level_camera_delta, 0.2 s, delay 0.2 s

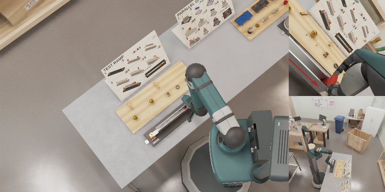R 99 2247 695, 8 99 9, -61 -2 79, 13, tips 15 27 124, 15 65 125, 6 45 63. Base. Camera 2363, -7 95 32, 100 8 0

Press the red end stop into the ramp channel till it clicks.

R499499500500500500514t500488500i500512500m500499503 B500500500
